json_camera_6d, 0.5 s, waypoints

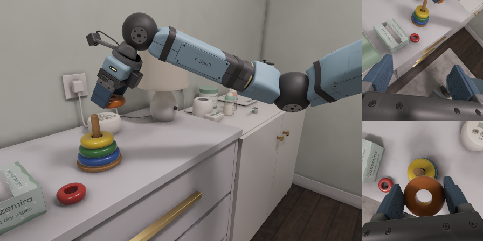R -178 -60 579, -52 75 40, 22 -33 92, 68. L -230 -27 164, 6 26 96, 99 -12 -3, 94. Camera 1195, 0 -94 -34
{"right": {"position": [-0.178, -0.060, 0.579], "rotation": [-0.824, -0.567, -0.006, 0.222, -0.333, 0.916], "gripper": 0.068}, "left": {"position": [-0.230, -0.027, 0.164], "rotation": [-0.104, -0.959, 0.264, 0.993, -0.116, -0.029], "gripper": 0.094}}

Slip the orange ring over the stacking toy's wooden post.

{"right": {"position": [-0.211, -0.055, 0.581], "rotation": [-0.824, -0.566, -0.007, 0.221, -0.334, 0.916], "gripper": 0.064}, "left": {"position": [-0.230, -0.027, 0.164], "rotation": [-0.104, -0.959, 0.264, 0.993, -0.116, -0.030], "gripper": 0.094}}
